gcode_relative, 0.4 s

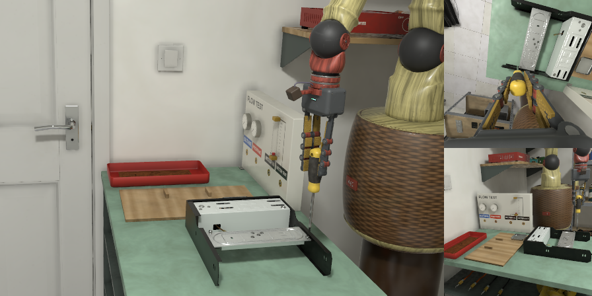R 432 238 249, 0 0 -100, 25 -97 0, 31. Camera 976 1344 620, -27 -92 -27, -96 26 5

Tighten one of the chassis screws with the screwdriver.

G91 G1 X-1.6 Y-5.7 Z-4.2 A-0.1 B0.1 C-21.1 S21.5
